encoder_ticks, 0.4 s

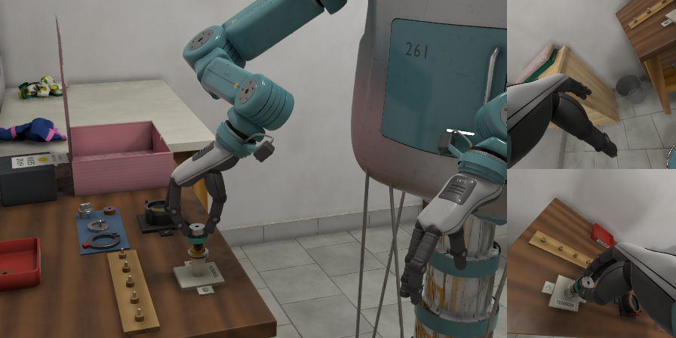R joints 48 43 -76 118 18 -103 111, 414 -226 894, 0 1 -100, 73 -68 0, 20, tips 14 29 124, 24 64 125, 6 64 126. L joints -4 25 -47 141 -19 -93 49, 280 120 899, 0 0 -100, -100 0 0, 96, tips 15 12 123, 21 -106 124, 4 -106 125. Torso joints 381. Camera 952 517 1306, -62 -71 -33, -75 66 0
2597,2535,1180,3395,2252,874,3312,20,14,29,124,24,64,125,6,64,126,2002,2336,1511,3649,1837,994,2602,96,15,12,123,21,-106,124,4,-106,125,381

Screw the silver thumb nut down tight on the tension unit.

2597,2526,1182,3390,2255,859,3317,26,14,26,124,24,67,125,6,68,126,2002,2336,1511,3649,1837,995,2603,96,15,12,123,21,-106,124,4,-106,125,381
